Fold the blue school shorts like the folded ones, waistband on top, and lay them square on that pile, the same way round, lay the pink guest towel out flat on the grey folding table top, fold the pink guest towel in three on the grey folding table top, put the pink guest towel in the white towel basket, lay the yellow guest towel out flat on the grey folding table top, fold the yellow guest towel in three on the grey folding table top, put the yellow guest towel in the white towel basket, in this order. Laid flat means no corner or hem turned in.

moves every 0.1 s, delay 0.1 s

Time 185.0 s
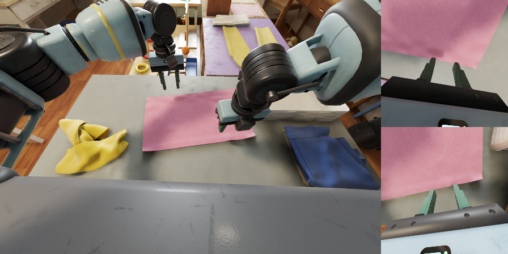C559 R528588300499599513599499514042e601506283 L481589349501599489401500488042e424536302

R461500496504500501500
R462501496504500501500
R462501496503500501500
R464502496503500501500
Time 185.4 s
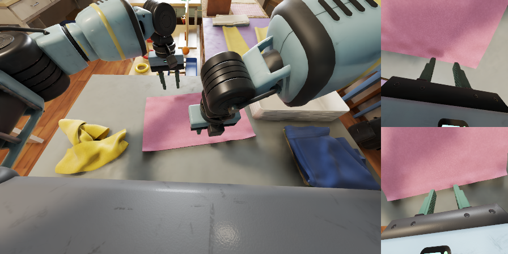C559 R511587298498598519599500513042e584504289 L481588349501599490401500488042e424536302

R467502497504501501500e465498505
R469502497e466498503
R471502498503500500500
R476503498
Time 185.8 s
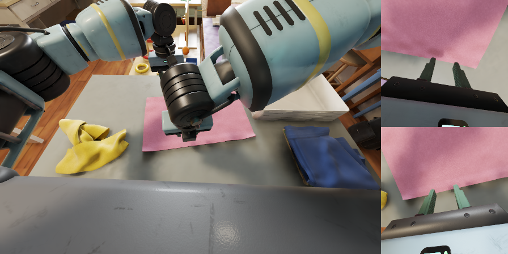C559 R496588296497597523599500512042e568504291 L481589349501599490401500488042e424536302

R486502499501500501500
hold
hold
hold
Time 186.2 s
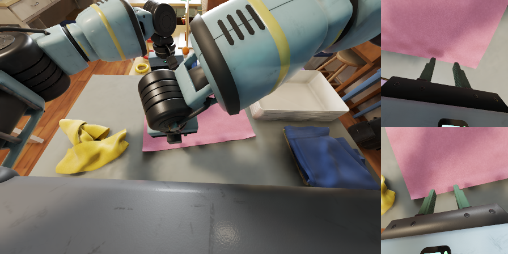C559 R489589296497597525599500512042e561504292 L481589349501599490401500488042e424536302

R500505500 L500506500
R500511500 L501512501
R500516500501500500500 L502517501
R500517501 L502518501
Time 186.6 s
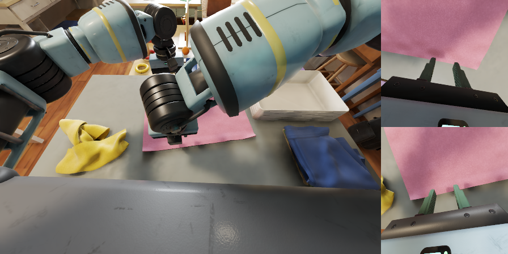C559 R489592296497597525599500512042e561506292 L481591349501599490401500488042e424538302

R500517500 L502519501
R500517500 L502518501
R500516500 L502517501
R500513500e495505501 L501514501
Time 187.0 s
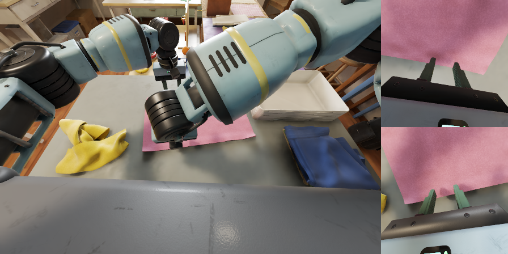C559 R489599296497597526599500512042e559510294 L482599349501599489401500488042e425542302

R500507501
R500502501 L500502500
hold
hold
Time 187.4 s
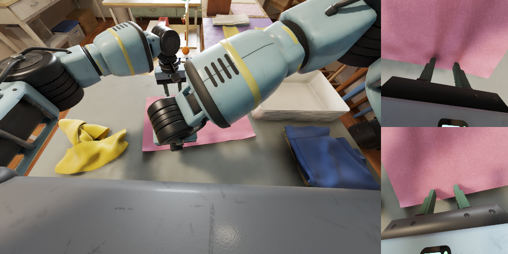C559 R489602296497597526599500512042e557511294 L483602349501599490401500488042e426544302

L500501500
R500501500 L500502500
R500502500 L500503499
R500503501 L500503499
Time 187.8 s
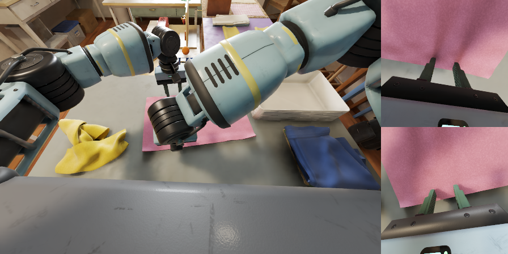C559 R489603296497597526599500512042e557511294 L483603349501599490401500488042e426544302

R500503501 L500503500
L500504500
R500502501
R500503501
